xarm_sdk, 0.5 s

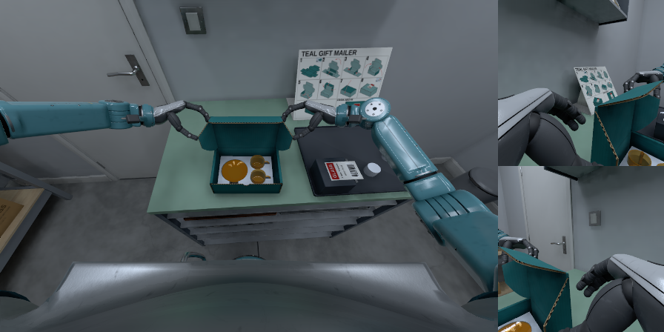R 527 -136 200, -19 74 -65, 85 45 26, 61, tips 15 9 125, 21 85 125, 4 85 125. L 526 160 200, -19 -74 -64, -86 45 -26, 62, tips 15 -8 125, 21 -85 125, 4 -85 126. Base. Head 0 56. Camera 116 0 583, 56 0 -83, 0 -100 0
right.set_servo_cartesian([526.7, -135.6, 199.9, 157.9, -45.8, 134.1])
right.set_gripper_position(538)
right.move_thumb(14.8, 9.1, 124.5)
right.move_index(21.2, 84.6, 125.4)
right.move_middle(3.8, 85.0, 125.5)
left.set_servo_cartesian([525.8, 160.0, 199.7, -158.3, -46.1, -133.6])
left.set_gripper_position(545)
left.move_thumb(14.8, -8.4, 124.6)
left.move_index(21.5, -84.5, 125.2)
left.move_middle(4.4, -85.2, 125.5)
base.move(0.0, 0.0, 0.0)
head.move(0.1, 56.2)

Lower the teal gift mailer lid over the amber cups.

right.set_servo_cartesian([488.6, -93.2, 189.2, 145.7, -37.4, 142.5])
right.set_gripper_position(529)
right.move_thumb(15.4, 12.2, 124.5)
right.move_index(21.2, 83.6, 125.4)
right.move_middle(3.7, 84.1, 125.5)
left.set_servo_cartesian([486.7, 114.3, 189.3, -146.1, -37.7, -141.6])
left.set_gripper_position(533)
left.move_thumb(15.3, -11.1, 124.5)
left.move_index(20.5, -83.5, 125.3)
left.move_middle(4.4, -84.3, 125.5)
base.move(0.0, -0.1, 0.0)
head.move(0.2, 56.0)
